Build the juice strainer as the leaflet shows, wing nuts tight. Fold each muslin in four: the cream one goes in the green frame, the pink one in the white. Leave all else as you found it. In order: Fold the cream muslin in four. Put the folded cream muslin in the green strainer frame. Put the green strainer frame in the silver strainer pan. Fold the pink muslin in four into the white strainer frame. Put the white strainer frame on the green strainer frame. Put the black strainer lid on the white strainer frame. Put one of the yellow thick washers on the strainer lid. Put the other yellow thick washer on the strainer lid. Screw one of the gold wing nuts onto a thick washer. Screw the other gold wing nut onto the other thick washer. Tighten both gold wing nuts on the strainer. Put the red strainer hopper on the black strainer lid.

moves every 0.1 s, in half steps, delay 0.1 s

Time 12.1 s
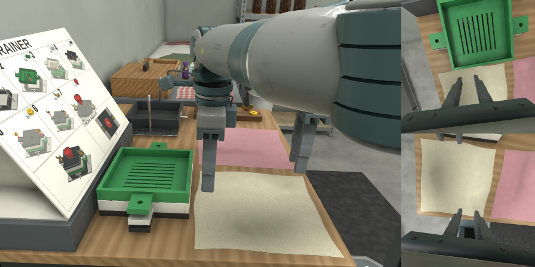C525 R558585387500600501506499600036e531528466 L507587374500600500505500600036e537509296

R508508425
R504504457
hold
hold
R502498501 L501498503
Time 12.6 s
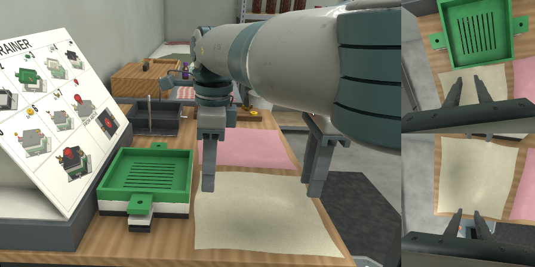C525 R559587371500600500506500600036e532530451 L507587374500600500505500600036e537509296

hold
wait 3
R502498507 L503496503
hold
hold
L503496503
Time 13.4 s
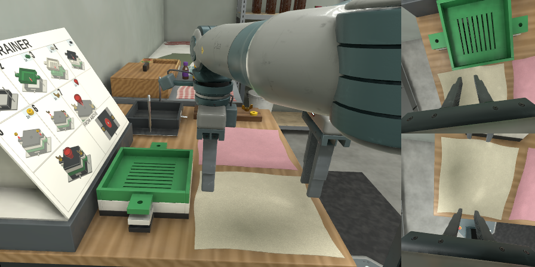C525 R559587372500600500506500600036e532530451 L507587375500600500505500600036e537509296

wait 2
R502506501 L501506503
R502518501 L501518503
R502536501 L502536501
R502550501 L502552501
R502558501 L502558501
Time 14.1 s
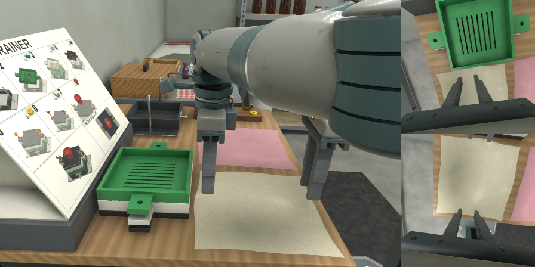C525 R559590372500600500506500600036e533533452 L507590375500600500505500600036e537511296

R502556501 L504558501
R502548501 L502546501
R502536501 L504536501
R502522501 L501522503
R502512501
